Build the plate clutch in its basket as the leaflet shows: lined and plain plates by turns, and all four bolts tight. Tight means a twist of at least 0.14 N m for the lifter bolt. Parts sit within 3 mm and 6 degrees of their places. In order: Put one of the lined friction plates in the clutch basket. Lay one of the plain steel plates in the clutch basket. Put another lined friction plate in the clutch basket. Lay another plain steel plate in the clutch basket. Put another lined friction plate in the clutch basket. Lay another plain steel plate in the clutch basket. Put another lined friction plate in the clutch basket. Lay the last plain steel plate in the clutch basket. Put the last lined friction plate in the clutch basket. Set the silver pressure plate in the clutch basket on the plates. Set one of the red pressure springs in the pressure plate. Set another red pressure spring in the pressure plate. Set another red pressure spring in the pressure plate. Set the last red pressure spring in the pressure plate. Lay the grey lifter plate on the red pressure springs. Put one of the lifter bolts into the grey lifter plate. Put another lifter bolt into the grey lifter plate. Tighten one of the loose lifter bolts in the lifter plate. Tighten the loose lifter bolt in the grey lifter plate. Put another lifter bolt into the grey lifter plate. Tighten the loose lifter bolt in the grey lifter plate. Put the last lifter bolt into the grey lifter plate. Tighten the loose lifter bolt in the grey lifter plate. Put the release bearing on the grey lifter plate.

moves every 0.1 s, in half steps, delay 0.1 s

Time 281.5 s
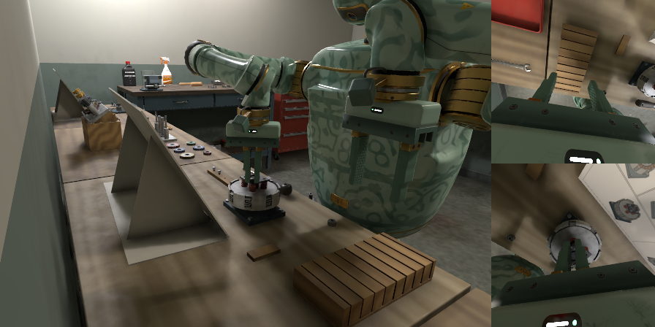C518 R505563415500600500401500517009e469499477 L548544355500600500448500585060e609501317

R494498503501598498500
R496498502501562498500
R498500503502524501500
hold
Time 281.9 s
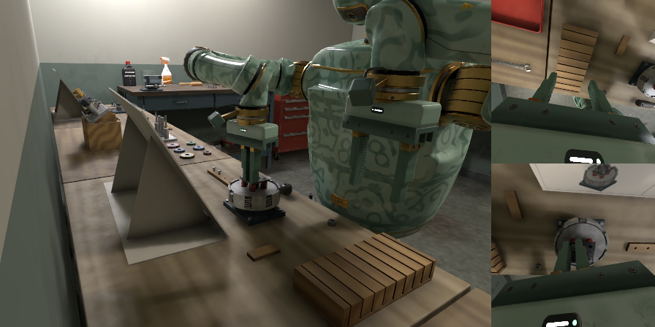C518 R504563415501600500431501572010e468503478 L548544355500600500448500585060e609501317

hold
hold
R499500502500500500512
hold
hold
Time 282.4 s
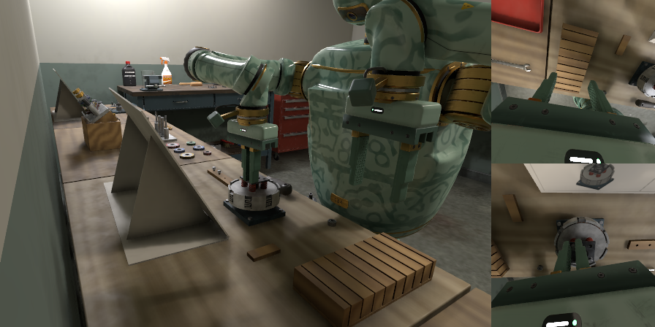C518 R504563415500600500432500574012e468503478 L548544355500600500448500585060e609501317

hold
R502490501
R502478501
R491472523500478500500
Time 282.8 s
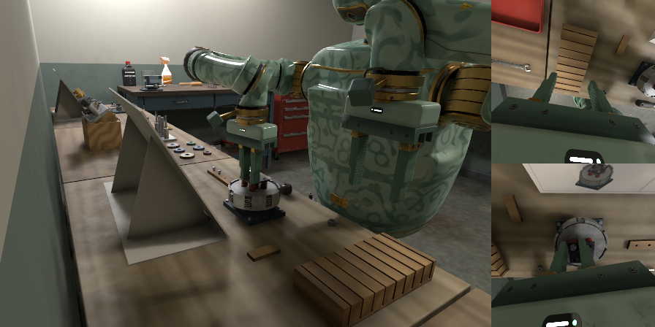C518 R504563415500600500432500574022e468503478 L548544355500600500448500586060e609501317

R475476564499444502500
R461482595499418502500
R458486605502410501500
R458490605502408501500
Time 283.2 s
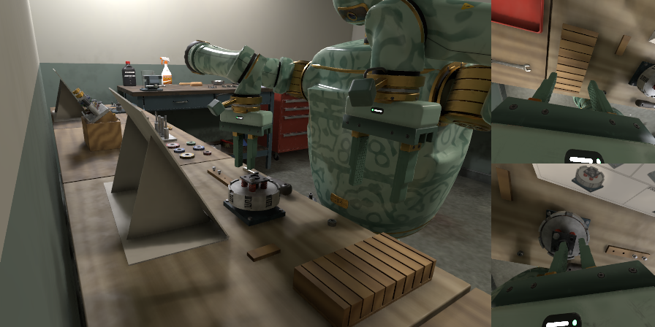C518 R499558426500600499411500546022e467498491 L548544355500600500448500586060e609501317

R458498605501408503500
R458508605501406503500
R458518605502406501500
R459526603503406502500
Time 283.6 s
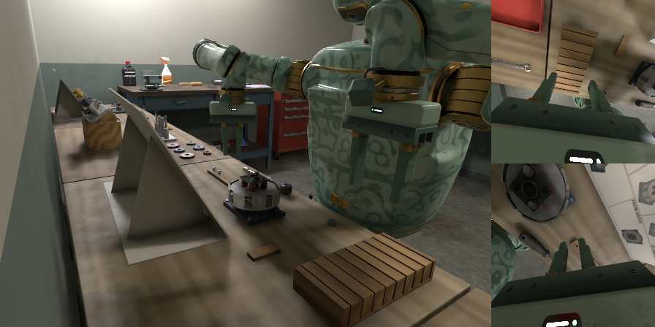C518 R491558448500600499402499481022e470496517 L548544355500600500448500585060e609501317

R458532600503408502500
R461540595503414502500
R467548585502426501500
R478542559502448501500
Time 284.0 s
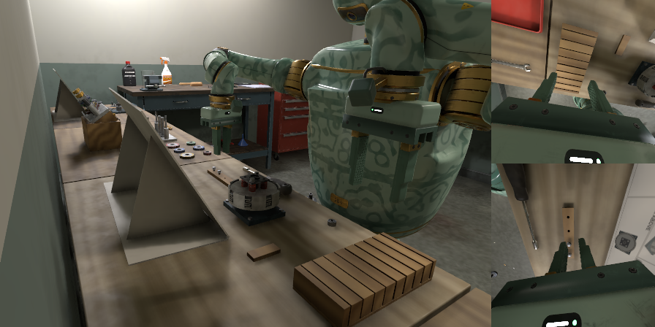C518 R484564469500600499434499425022e479502541 L548544355500600500448500585060e609501317

R490522529502476501500
hold
R500500500502500501500
hold
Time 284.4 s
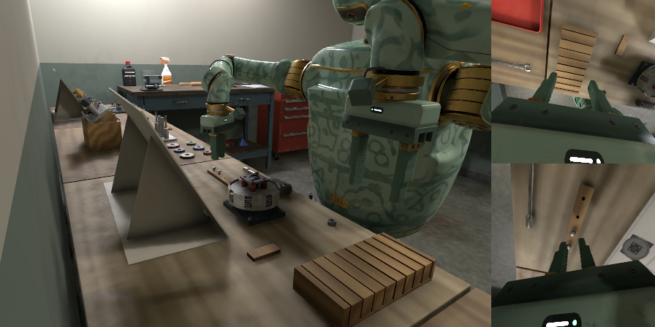C518 R481570476500600499453499412022e484506549 L548544355500600500448500585060e609501317

hold
hold
hold
R505522499e495492493 Le505492503
R509544496
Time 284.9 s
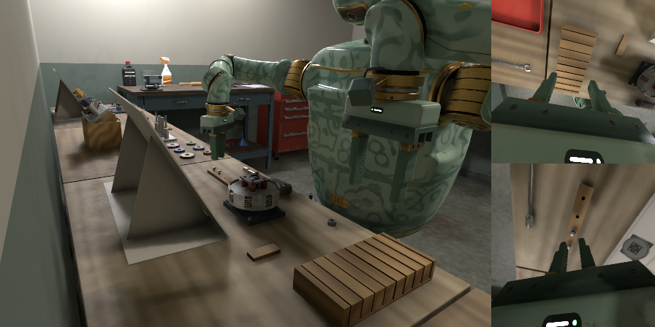C518 R481570476500600500453500412022e484506548 L548544355500600500448500585060e609501317

R508548498
R503542499
R500524500
hold
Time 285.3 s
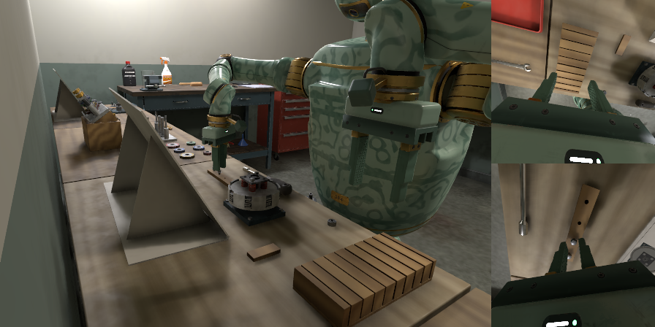C518 R482579476500600500453500412022e482507546 L548544355500600500448500586060e609499318

hold
hold
hold
R500500500502500501478
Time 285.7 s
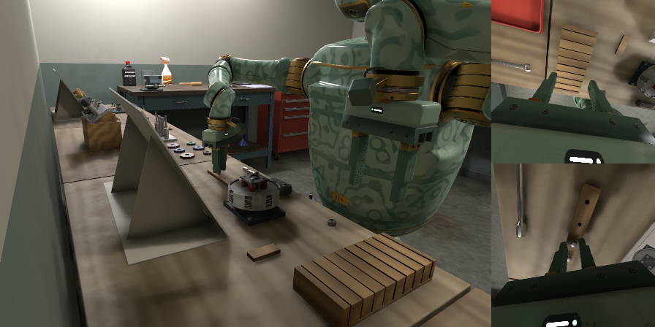C518 R482580476500600500453500412022e482507546 L548544355500600500448500586060e609499318

hold
hold
hold
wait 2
R500480500
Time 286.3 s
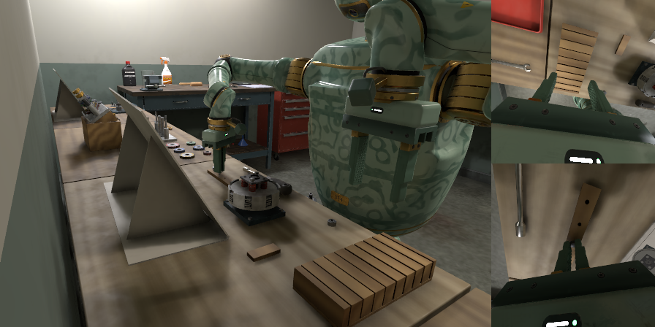C518 R482580476500600501453500412009e482507545 L548544355500600500448500585060e609499318

R503458495500494500500
R513436466500466500500
R526424434500436500500
R533418415500420500500
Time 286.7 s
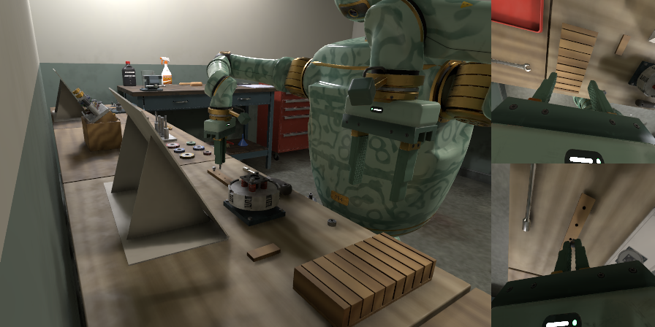C518 R483570471499600500468500405009e481504544 L548544356500600500448500585060e609499318

R536422410499416497500
R539434405499412497500e473434394
R542448400498410499500
R544466392498410499500
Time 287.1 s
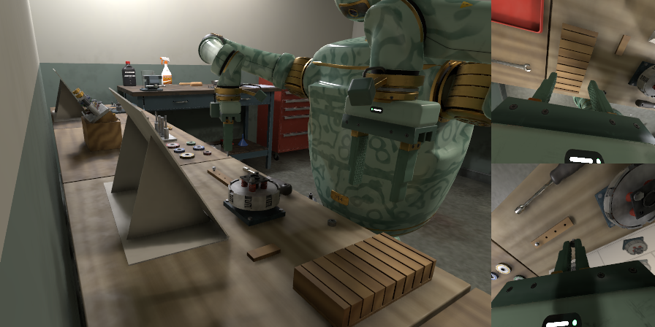C518 R490555452500600501529501404009e473491524 L548544355500600500448500586060e609499318

R545484390498410499500
R544502387498412499500
R543514393497420501500
R528522431497448501500
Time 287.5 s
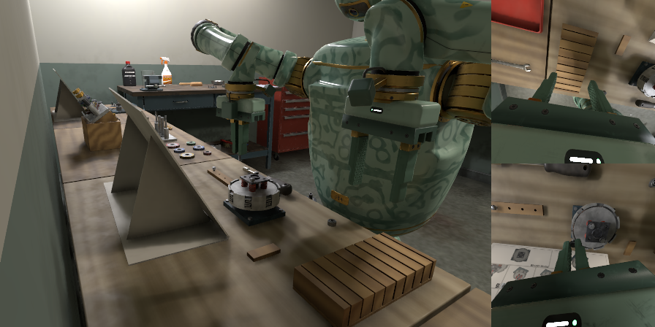C518 R498553429500600501580501440009e471484497 L548544355500600500448500586060e609499318

R512524475
R501518498
R499506502498500499500
hold
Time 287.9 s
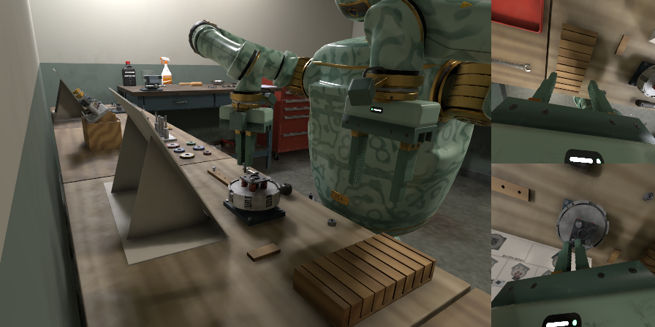C518 R501557423500600500588500453009e471486487 L548544355500600500448500586060e609499318

hold
hold
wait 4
R502502501
R501504498
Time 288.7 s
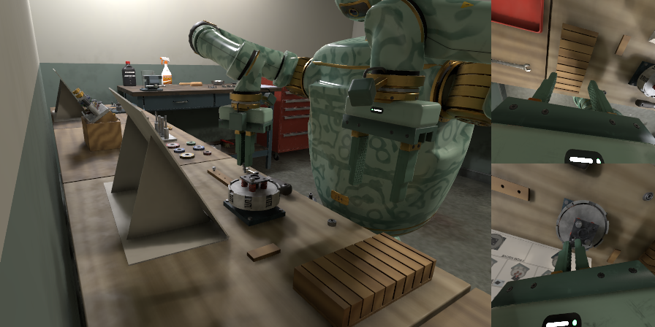C518 R501557423500600500588500453009e471486487 L548544355500600500448500585060e609499318

R501506498
R501506498
R502506501
R502504501
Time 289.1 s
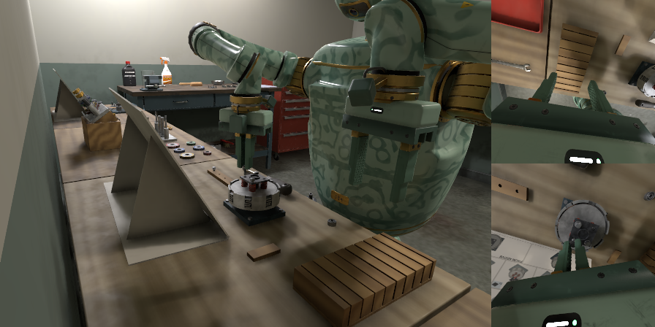C518 R501558423500600500588500453009e471487486 L548544355500600500448500585060e609499318

R502504501
R500504500
hold
R499500502
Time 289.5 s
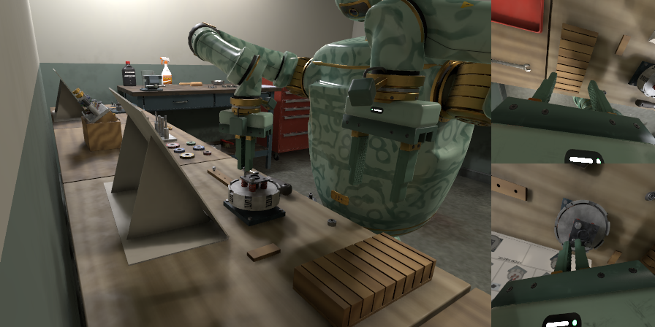C518 R501559423500600500588500453009e470487486 L548544355500600500448500585060e609499318

R501500503
R501502503
R502504501
R500504500
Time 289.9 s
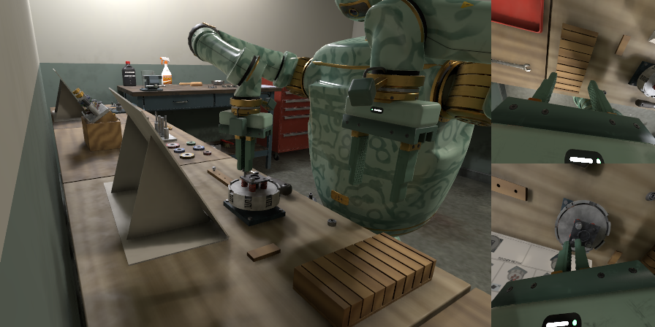C518 R501560423500600500588500453009e470488486 L548544355500600500448500586060e609499318

R500504500
hold
R502502501
hold
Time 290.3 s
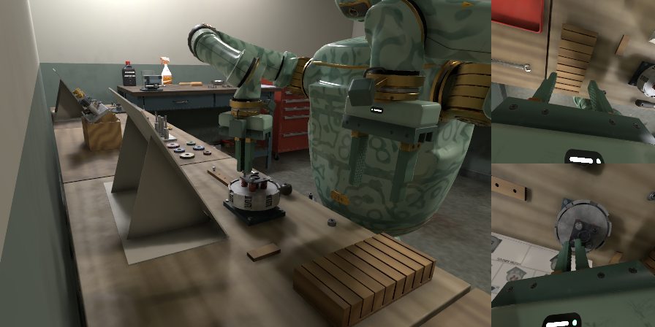C518 R501560423500600500588500453009e470488486 L548544355500600500448500585060e609499318

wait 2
R502500501
R502504501
R502506501
R501508503
